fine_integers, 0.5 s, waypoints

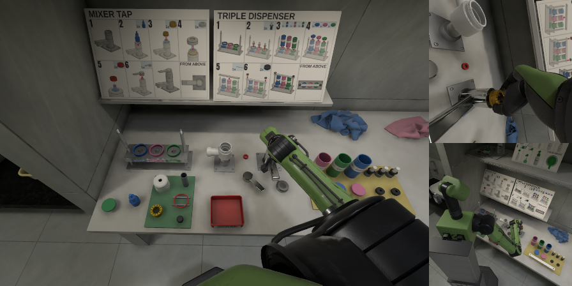R 457 -451 129, 3 -57 -82, 100 5 0, 17, tips 15 25 124, 15 71 125, 7 45 63, -10 43 56. Base. Head -25 53. Camera 117 -32 787, 55 -25 -80, -42 -91 0
45686,-45086,12901,18251,19096,-5716,1746,1535,2536,12395,1454,7111,12517,667,4453,6254,-984,4340,5556,0,0,0,-4357,9242

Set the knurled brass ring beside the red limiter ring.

45954,-45029,16031,18830,18582,-6009,202,1592,4540,11798,1777,4914,11918,667,4455,6245,-982,4344,5548,2,-4,2,-4353,9240
